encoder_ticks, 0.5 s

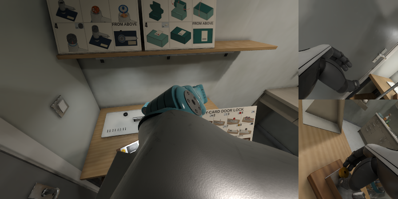R joints -47 56 13 103 73 -93 -155, 59 -472 912, 0 0 -100, -90 44 0, 30, tips 15 25 124, 24 70 125, 7 69 125. L joints -41 -5 43 87 115 -83 -42, 117 267 950, 34 -92 -18, -94 -35 -1, 38, tips 15 -20 124, 21 -74 125, 4 -74 125. Torso joints 490. Base. Head -76 40. Camera 44 -82 1556, 19 -74 -65, -97 -25 0
1512,2688,2201,3214,2877,995,288,30,15,25,124,24,70,125,7,69,125,1586,1987,2532,3034,3354,1100,1574,38,15,-20,124,21,-74,125,4,-74,125,490,0,0,2048,1187,2509

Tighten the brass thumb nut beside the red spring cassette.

1512,2670,2225,3193,2903,996,316,20,15,30,124,24,65,125,7,65,125,1586,1987,2532,3034,3354,1100,1574,39,15,-19,124,21,-74,125,4,-74,125,490,0,0,2048,1187,2509
